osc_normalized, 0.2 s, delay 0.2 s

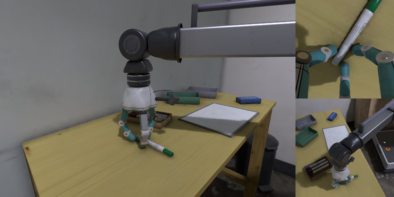R 793 565 16, 0 0 -100, -16 99 0, 32, tips 0 -24 147, 20 12 147, -21 12 147. Camera 438 787 248, 79 -55 -27, -58 -81 -2

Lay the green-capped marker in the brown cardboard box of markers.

[0.000, 0.000, 0.000, 0.000, 0.000, 0.000, 0.94, 0.000, 0.026, 0.000, -0.020, -0.011, 0.000, 0.026, -0.008, 0.001]
